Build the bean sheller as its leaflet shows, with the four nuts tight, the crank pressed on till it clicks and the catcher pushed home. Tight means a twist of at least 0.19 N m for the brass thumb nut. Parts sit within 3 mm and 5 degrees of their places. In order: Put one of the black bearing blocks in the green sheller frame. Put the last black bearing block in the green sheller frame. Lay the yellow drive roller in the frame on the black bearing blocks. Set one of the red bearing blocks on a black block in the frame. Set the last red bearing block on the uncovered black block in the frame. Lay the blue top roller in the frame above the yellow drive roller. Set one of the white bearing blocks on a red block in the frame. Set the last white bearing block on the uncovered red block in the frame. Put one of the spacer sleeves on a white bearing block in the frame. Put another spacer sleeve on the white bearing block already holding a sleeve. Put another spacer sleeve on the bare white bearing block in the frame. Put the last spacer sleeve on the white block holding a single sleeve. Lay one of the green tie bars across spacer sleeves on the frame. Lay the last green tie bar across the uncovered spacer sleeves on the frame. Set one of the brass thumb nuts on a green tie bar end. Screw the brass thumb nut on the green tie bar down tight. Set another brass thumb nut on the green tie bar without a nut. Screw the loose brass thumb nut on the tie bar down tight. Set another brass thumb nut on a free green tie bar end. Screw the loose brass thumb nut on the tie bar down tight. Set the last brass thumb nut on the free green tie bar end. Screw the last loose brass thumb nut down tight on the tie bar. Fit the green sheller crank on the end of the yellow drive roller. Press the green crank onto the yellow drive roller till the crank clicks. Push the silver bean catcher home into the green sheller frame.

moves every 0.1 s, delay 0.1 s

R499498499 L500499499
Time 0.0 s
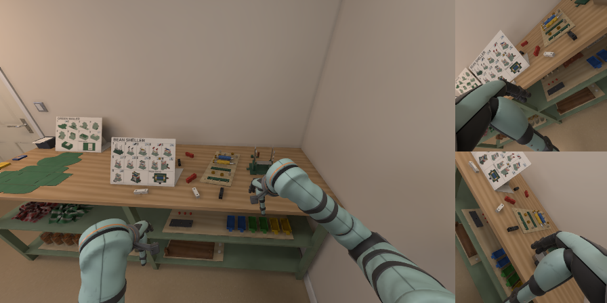C530 R525600343500600500476500597080t513490603i518589604m503590605e588599302 L438618317500600500525500403081t513510603i518411604m503411605e442628244

L500498499
R500498498e501500504 Le505503505
Re502500506 Le507506507
R500499499 L499500499e507506507
hold
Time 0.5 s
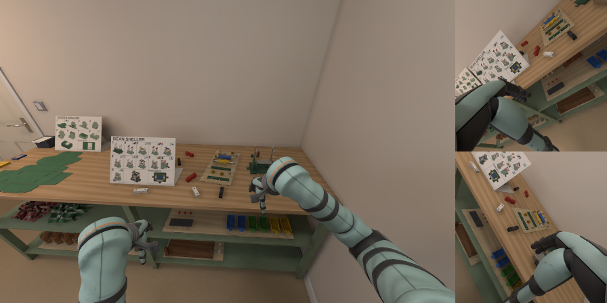C530 R525598342500600500476500597080t513490603i518589604m503590605e589597303 L439617316500600500525500403081t513510603i518411604m503411605e444627245

hold
R499498498 L500498498
hold
hold
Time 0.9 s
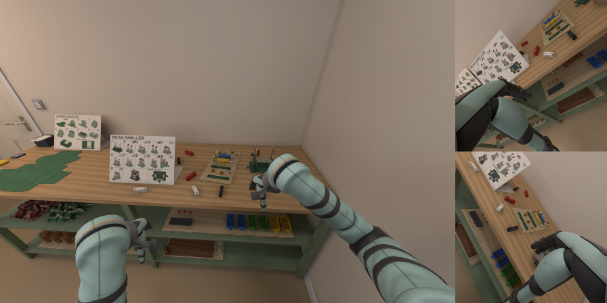C531 R525597342500600500476500597080t513490603i518589604m503590605e589596303 L438615316500600500525500403081t513510603i518411604m503411605e445627246

hold
hold
Li501500500m501500500
Li502500500
Lm502500500
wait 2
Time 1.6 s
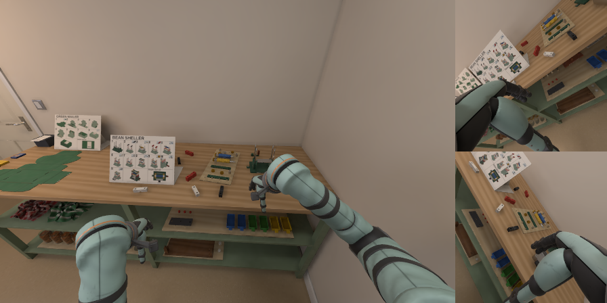C531 R525597342500600500476500597080t513490603i518589604m503590605e589596303 L438616316500600500525500403081t513510603i520411604m505411605e445627246

hold
hold
hold
hold
Ri501500500m501500500
Ri502500500
Rm502500500
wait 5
R499502499e509492503 L499502499e493504501
R499508499e519484506 L499508499e485510501
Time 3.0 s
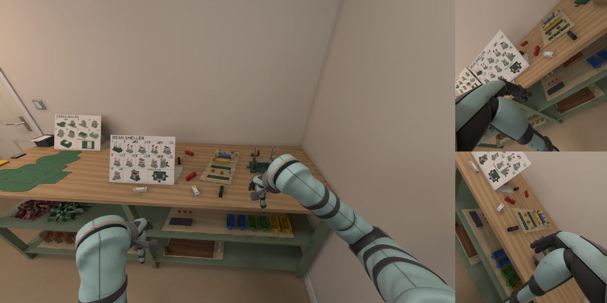C531 R525597342500600500476500597080t513490603i520589604m505590605e589596303 L438616316500600500525500403081t513510603i520411604m506411605e445627246

R500514499e521485507 L499514499e483517502
R500518499e518491507 L500519499e483521502
R499523499e514497506 L499524499e481523501
R499524499e511501505 L499524499e482523500
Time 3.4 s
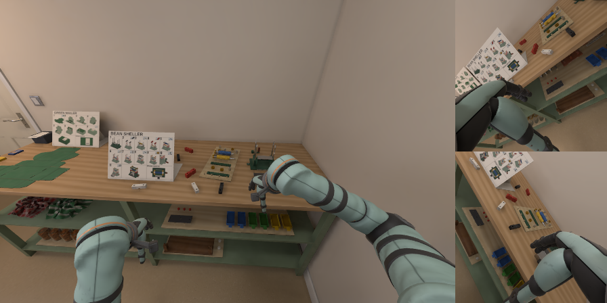C531 R525598341500600500476500597080t513490603i520589604m506590605e597584304 L439616315500600500525500403081t513510603i520411604m506411605e438627244

R500522499e508504504 L499522499e485521501
R500518499e506506505 L500519499e490520503
R500517499e504507505 L500518498e492521504
R500518499499500500500e504508506 L500518498e493521505
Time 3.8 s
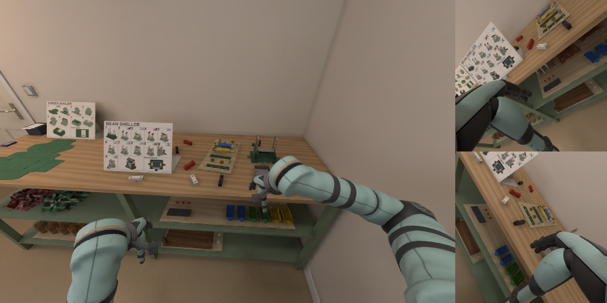C533 R526599338500600500476500597080t513490603i520589604m506590605e602576303 L440617312500600500525500403081t513510603i520411604m506411605e432627241

R499519499e503509506 L499520499e493521505
R499520499e503510505 L499521500499500499500e490521504
R499518498e503510505 L500519499e492520505
R499517498e503509505 L500517498500500500500e494520505
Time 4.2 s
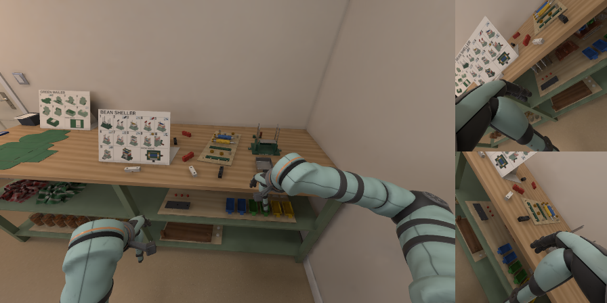C534 R527598334500600499476501597080t513490603i520589604m506590605e605569301 L441616308500600499525499403081t513510603i520411604m506411605e429626239

R500518498e503509505 L500518499e491521504
R500518499e503510505 L499519499e491521505
R500518499e502510506 L499518499e497523505
R499517499e502509506 L500517499e504524505
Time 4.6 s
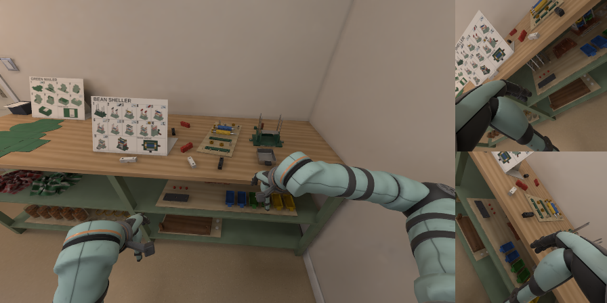C536 R528596329500600499476501597080t513490603i520589604m506590605e608563299 L442614303500600499525499403081t513510603i520411604m506411605e427625236

R500515499501500500500e502507506 L500515499e510524506
R500510498e502504506 L500511498501500500500e521525509
R500504498e501499504 Le519517508
R500499498e501497501
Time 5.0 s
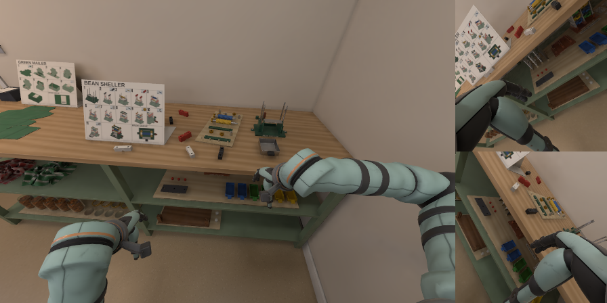C539 R530592324500600500476500597080t513490603i520589604m506590605e610555295 L443611298501600500524500403081t513510603i520411604m506411605e434625233

Re500498500 Le497498500
hold
hold
hold
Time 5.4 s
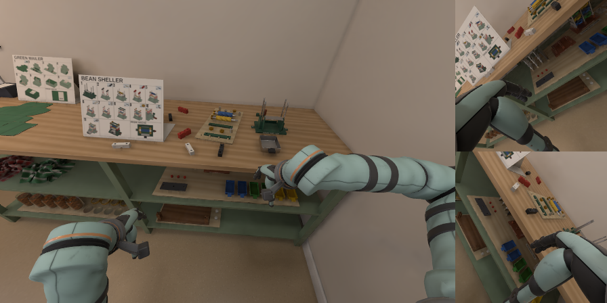C539 R530591322500600500476500597080t513490603i520589604m506590605e611552295 L444609297500600500524500403081t513510603i520411604m506411605e437625234

L500499500
L505498504501503499500
L515495510503508497500
L525492516504512494500e472490517
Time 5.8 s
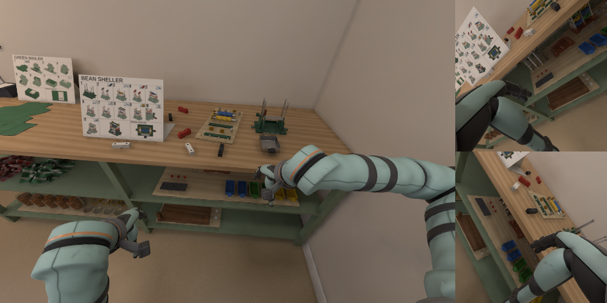C539 R530591323500600500476500597080t513490603i520589604m506590605e610553295 L445609298501600500523500403081t513510603i520411604m506411605e435625234

L534491519504516492500e461483523
L539490520502518490500e453475528
L538490518500519488500e449466530
L532491515498517486500e447459528
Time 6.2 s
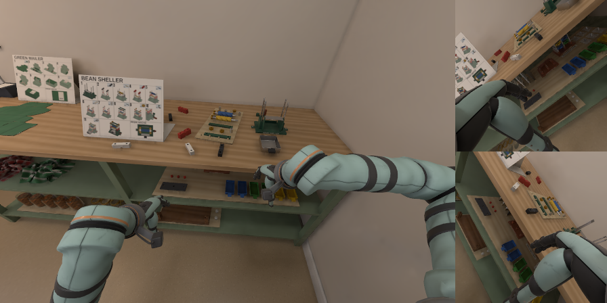C539 R530591323500600500476500597080t513490603i520589604m506590605e610553295 L459606306511599504501503400081t513510603i520411604m506411605e421618244

L523491514497513486500e449453525
L513488515496508485500e453448520
L504485516495504485500e459447514
L497482517496500485500e466451508
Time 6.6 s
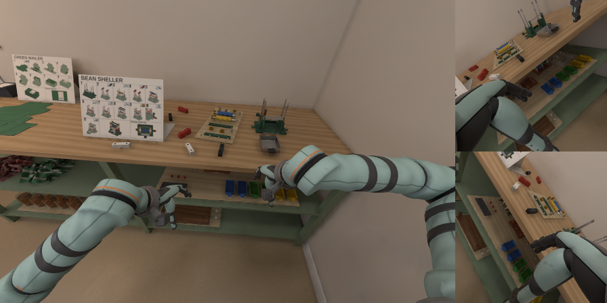C539 R530591322500600500476500597080t513490603i520589604m506590605e611552295 L470602313530595495482501402081t513510603i520411604m506411605e399597256

L492480517498497487500e474458503
L490482515499496490500e481467500
L493487510500497493500e489479499
L496493504500499496500e495491499
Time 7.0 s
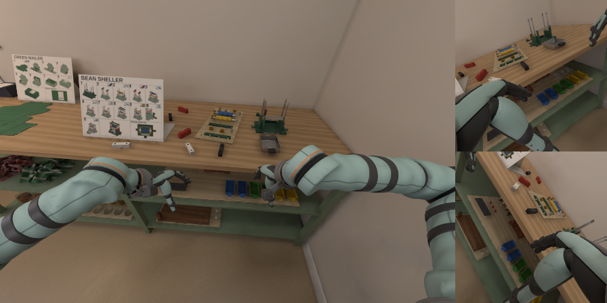C539 R530591322500600500476500597080t513490603i520589604m506590605e611552294 L469595320546588492484500401081t513510603i520411604m506411605e387578258

hold
hold
hold
hold
hold
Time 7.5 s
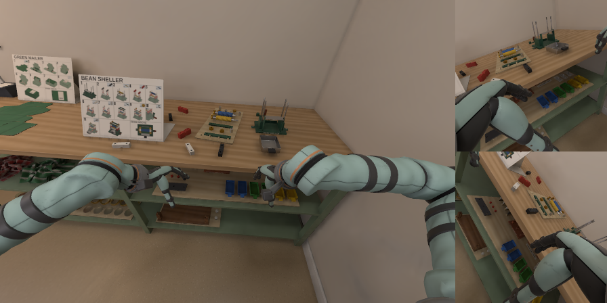C539 R530591322500600500476500597080t513490603i520589604m506590605e611553295 L468593322549587493485500401081t513510603i520411604m506411605e386576257

L501498497
hold
hold
L499498499
hold
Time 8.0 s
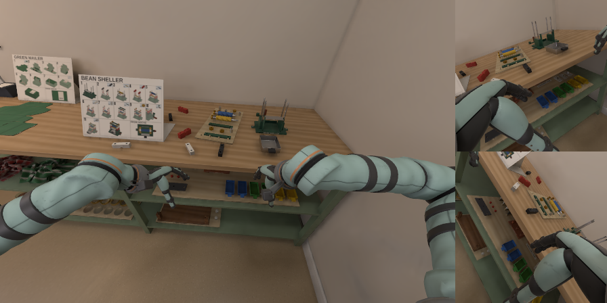C539 R530591322500600500476500597080t513490603i520589604m506590605e611553295 L468593321549587493485500401081t513510603i520411604m506411605e386576257

hold
hold
B502499500
B510495499
L500499500 B520491497
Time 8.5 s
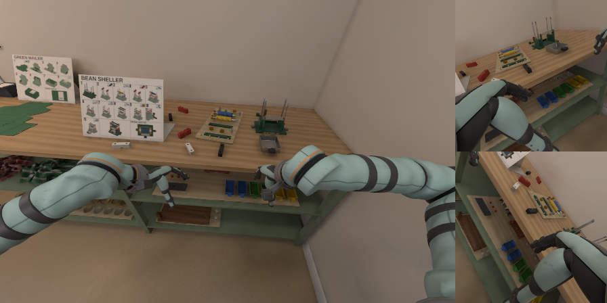C539 R530591322500600500476500597080t513490603i520589604m506590605e611553295 L468593321549587493485500401081t513510603i520411604m506411605e386576258

B531486496
B540481495
B548478495
B553476494
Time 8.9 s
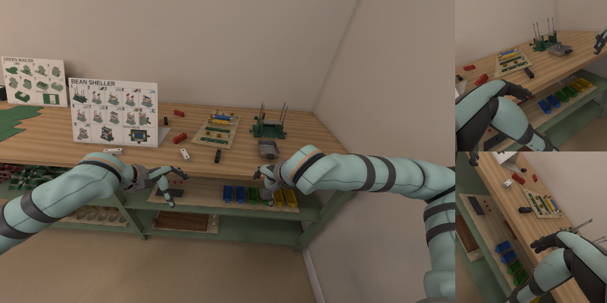C539 R530591323500600500476500597080t513490603i520589604m506590605e611553296 L468593322550587493485500401081t513510603i520411604m506411605e386576259

B556473493
B558472493
B558473493
B556474493
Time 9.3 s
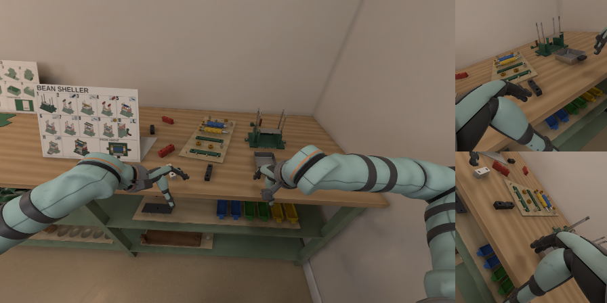C539 R530591323500600500476500597080t513490603i520589604m506590605e611553295 L468593321550587493485500401081t513510603i520411604m506411605e386576258

B551476494
B545479495
B537483495
L499497496 B528487496
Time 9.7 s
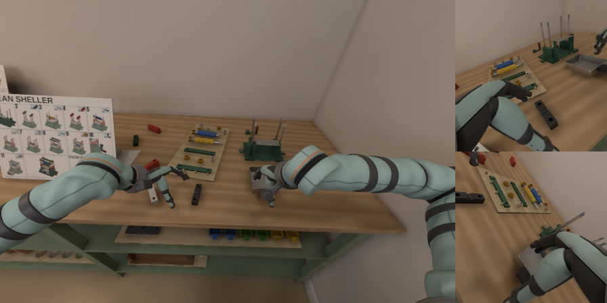C539 R530591322500600499476501597080t513490603i520589604m506590605e611552293 L468593321549587492485500401081t513510603i520411604m506411605e385575256

B517492498
B507497499
hold
hold
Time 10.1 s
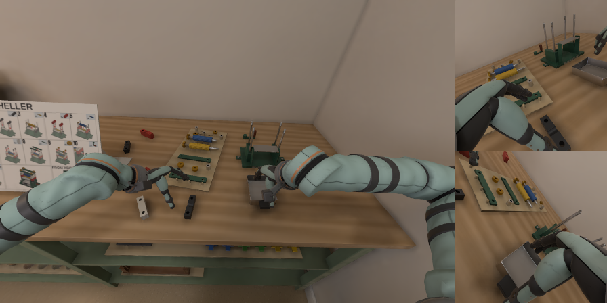C539 R530591321500600499476501597080t513490603i520589604m506590605e610552293 L468593320549587492485500401081t513510603i520411604m506411605e385575255

L499499500500499500500
L500500502
hold
hold
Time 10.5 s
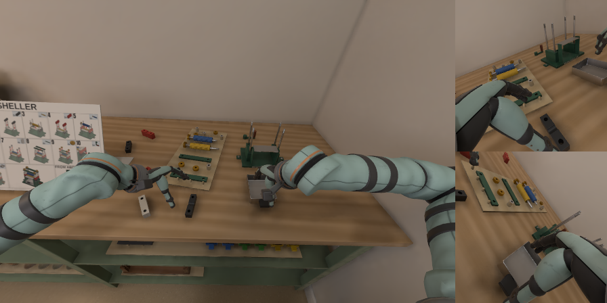C539 R530591323500600500476500597080t513490603i520589604m506590605e611553295 L468593322549587493486500401081t513510603i520411604m506411605e386576258

hold
hold
L499509499
L499520501
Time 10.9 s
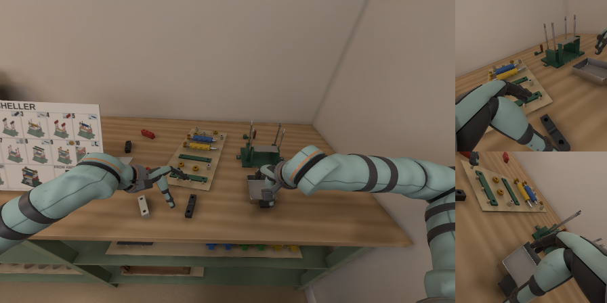C539 R530591322500600500476500597080t513490603i520589604m506590605e611553295 L468593321549587493486500401081t513510603i520411604m506411605e386576257

L499524501
L498522500
L499513499
hold
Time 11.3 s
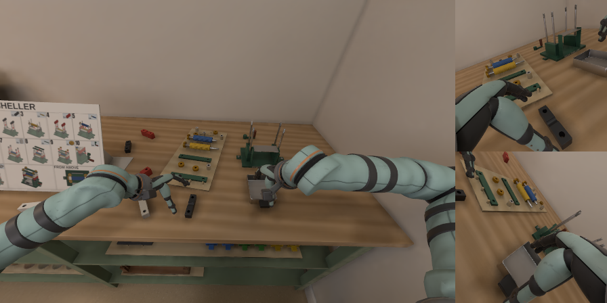C539 R530591322500600499476501597080t513490603i520589604m506590605e611553294 L467602322550587493486500401081t513510603i520411604m506411605e386581255

hold
hold
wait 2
L499498500
hold
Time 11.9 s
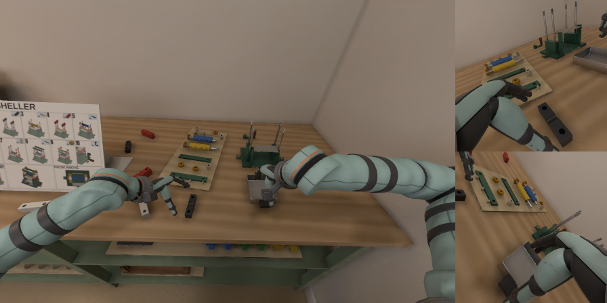C539 R530591322500600500476500597080t513490603i520589604m506590605e611553295 L467604322549587493486500401081t513510603i520411604m506411605e387582254

L500498499
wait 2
L506509500501501500500
L512519500
L513521498
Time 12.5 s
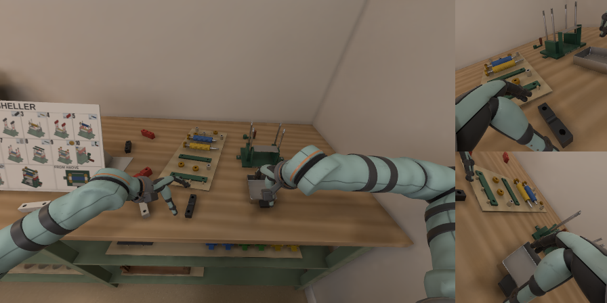C539 R530591322500600500476500597080t513490603i520589604m506590605e611553295 L468605322549587493485500401081t513510603i520411604m506411605e388584255

L511517498
L506509498
hold
hold
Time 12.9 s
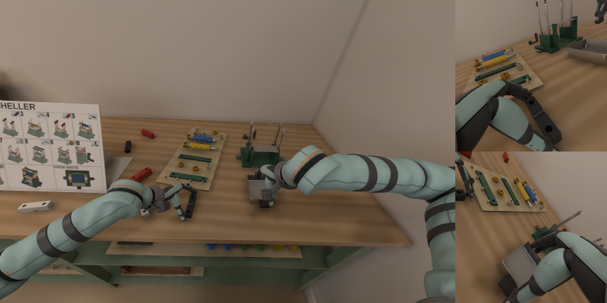C539 R530591322500600500476500597080t513490603i520589604m506590605e611553294 L472613322549587493485501401081t513510603i520411604m506411605e391589255

hold
Lt500496501i500508501m500505500
hold
Lt500496501m500505500
Lt500495501i500503500m500505500
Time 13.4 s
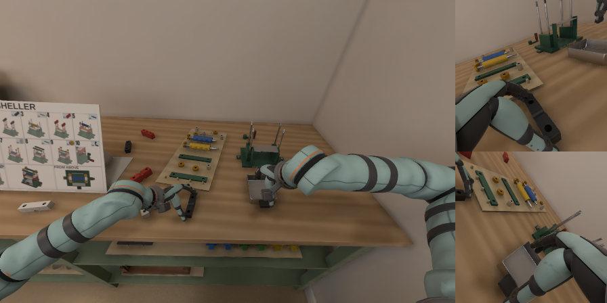C539 R530591322500600500476500597080t513490603i520589604m506590605e611553295 L472613322549587493485501401079t513508604i520417605m506414605e391589255

Lt500498500i500499500m500505500
Lm500505500
Lm500501500
Lt500491502i500506501m500503500
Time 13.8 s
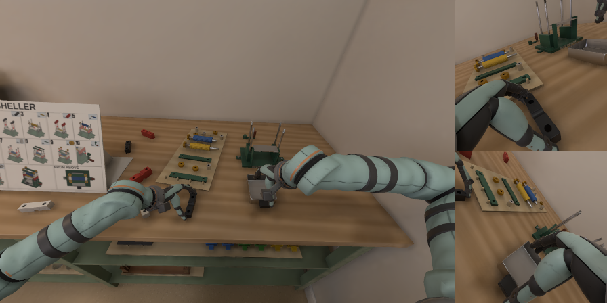C539 R530591322500600500476500597080t513490603i520589604m506590605e611553295 L472613322549587493485501401076t513506604i520417605m505419605e391589255

Lt500482502i500510501m500507500
Lt500476502i500512501m500511500
L500493499i499512501
L500483499i499512501m500511499
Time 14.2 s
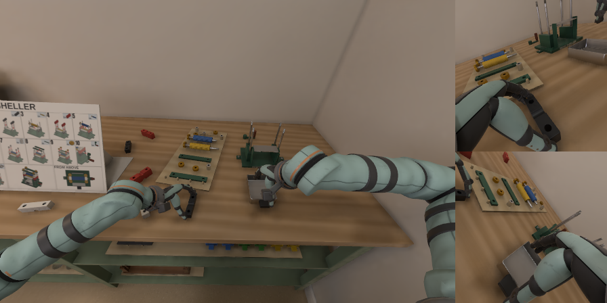C539 R530591322500600500476500597080t513490603i520589604m506590605e611553295 L472613322549587493485501401071t513503605i520419605m506420605e391589255

L500471500500499500500t501479501
L500459502
L499452508500497500500
L498452516500492500500
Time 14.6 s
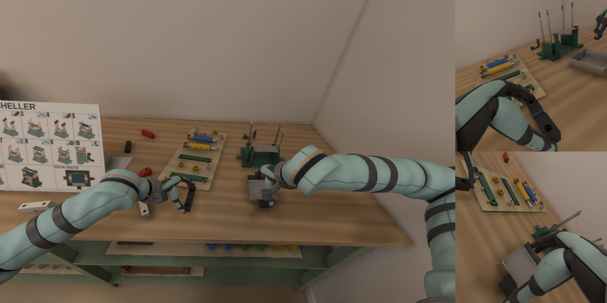C539 R530591322500600500476500597080t513490603i520589604m506590605e611553295 L473601323549587494486501401070t513503605i520419605m506420605e390582258

L497453523500489500500
L497454527500488500500
L497455528500487500500
L496456528500487500500
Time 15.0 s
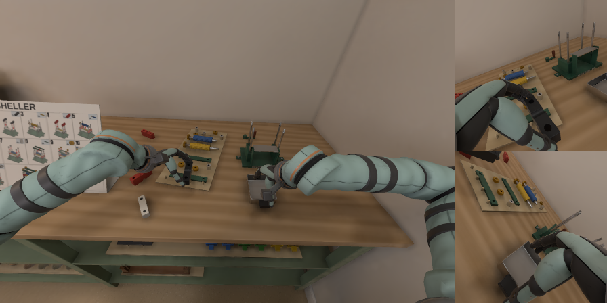C539 R530591322500600500476500597080t513490603i520589604m506590605e611553295 L471581333550587500501500400070t513502605i520419605m506420605e392568268

L496459531501487500500
L496464536501487500500
L495472542501487500500
L495481546501487500500
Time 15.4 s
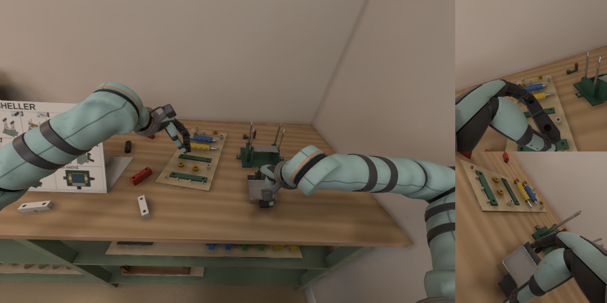C539 R530591322500600500476500597080t513490603i520589604m506590605e611553295 L470564348549587510520500402070t513502605i520419605m506420605e399554276

L495488544501487500500
L495492538501489500500
L496495526501493500500
L498497510
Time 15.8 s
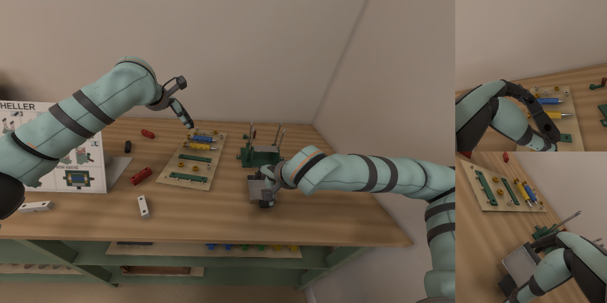C539 R530591322500600500476501597080t513490603i520589604m506590605e610552294 L468558367547587518537499407070t513502605i520419605m506420605e412548283

hold
hold
L499499499501499500500
L499499499
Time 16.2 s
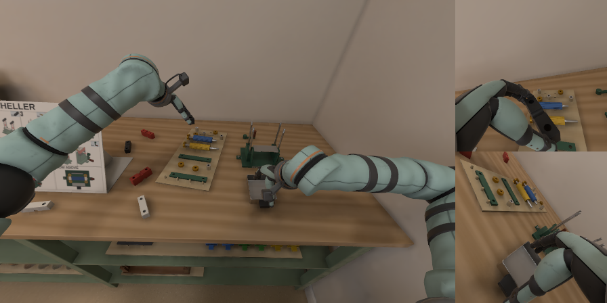C539 R530591322500600500476500597080t513490603i520589604m506590605e611552294 L467558370546587520540500408070t513502605i520419605m506420605e414547284

hold
B501501496
B504505486
B508510472
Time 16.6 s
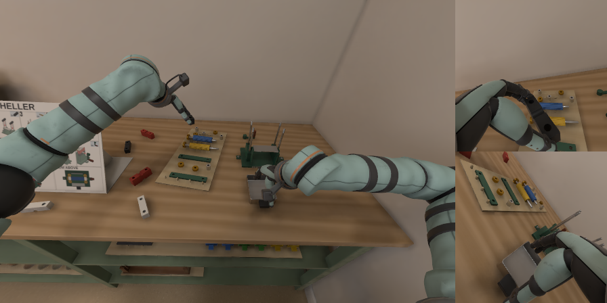C539 R530591322500600500476500597080t513490603i520589604m506590605e610552294 L467558370546587520541500409070t513502605i520419605m506420605e414547284

B512514458
B516518446
B519521437
B520523431
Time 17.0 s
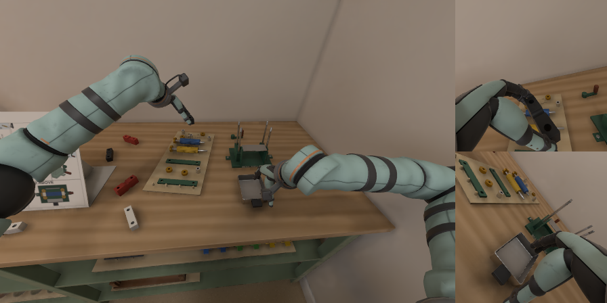C539 R530591323500600500476500597080t513490603i520589604m506590605e610553295 L467558370546586520541500409070t513502605i520419605m506420605e413548284

B521523428
Lt502479501i499512501m499511500 B521523430
B519521434
B516519442
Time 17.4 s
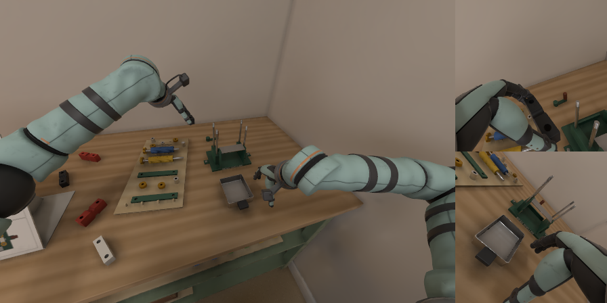C539 R530591322500600500476500597080t513490603i520589604m506590605e611552294 L467558370546586520540500409070t513502605i520419605m506420605e414547284

B514516452
B510512465
B506507480
hold
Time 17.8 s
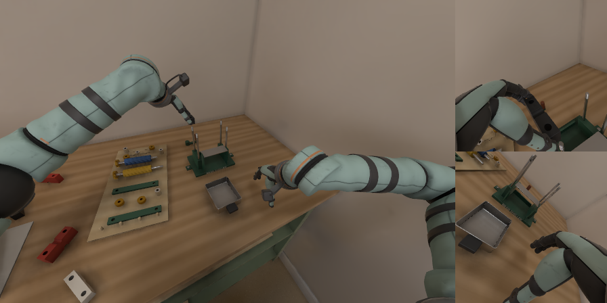C539 R530591322500600499476501597080t513490603i520589604m506590605e611552294 L467558370546586520540500409070t514503605i519419605m505421605e414547283

hold
Lt499479501
hold
hold
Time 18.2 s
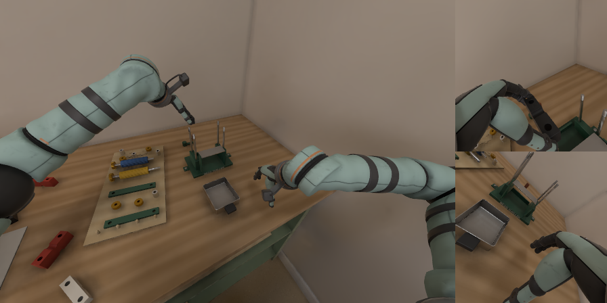C539 R530591322500600500476500597080t513490603i520589604m506590605e610552294 L467558370546587521540500409070t514503605i519419605m505421605e413547284

L500502498
L502504497
hold
L500500498
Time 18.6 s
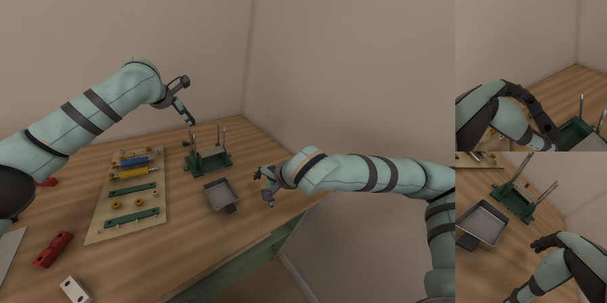C539 R530591322500600499476501597080t513490603i520589604m506590605e611552294 L468559370546586520540500409070t513502605i519419605m505420605e414548284

hold
hold
L499498498
hold
L500499498501500499500
